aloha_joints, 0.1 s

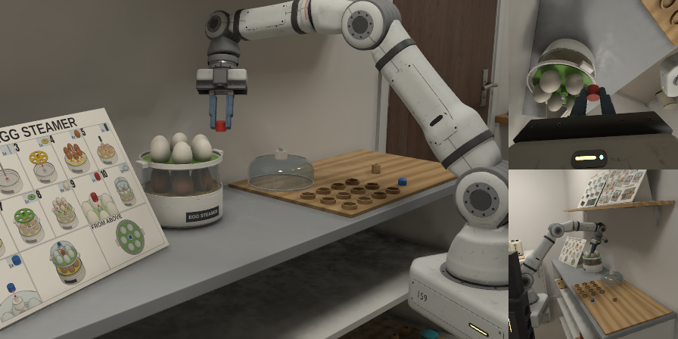R joints 60 35 64 21 95 58, 416 -469 205, 20 37 -91, -87 49 1, 23. Torso joints 432. Base. Camera 998 974 477, -41 -88 -24, -91 42 0
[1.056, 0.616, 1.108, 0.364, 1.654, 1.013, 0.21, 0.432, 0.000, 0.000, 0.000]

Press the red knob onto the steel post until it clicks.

[0.983, 0.688, 0.981, 0.403, 1.658, 1.146, 0.00, 0.433, 0.000, 0.000, 0.000]
